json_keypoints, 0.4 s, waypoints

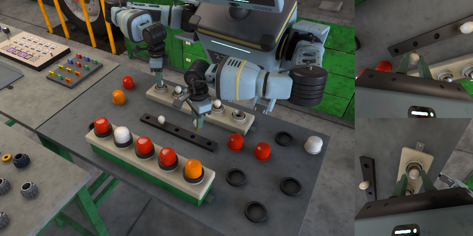R 348 -229 90, 0 1 -100, -84 -54 -1, 36. L 473 42 87, 1 0 -100, -49 -87 0, 24. Base. Camera 1087 436 816, -56 -44 -70, -58 81 -4
{"right": {"points": [347.8, -230.4, 210.3, 371.9, -213.9, 90.5, 324.7, -244.5, 90.0]}, "left": {"points": [472.4, 42.5, 207.0, 462.6, 23.1, 87.0, 484.2, 61.5, 87.1]}, "base": [0.0, 0.0, 0.000]}

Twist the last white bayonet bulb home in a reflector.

{"right": {"points": [392.2, -193.9, 261.6, 418.0, -174.4, 141.9, 367.5, -210.8, 141.3]}, "left": {"points": [400.2, 87.2, 239.3, 400.6, 67.7, 119.3, 399.4, 106.9, 119.3]}, "base": [-0.1, 0.0, 0.000]}
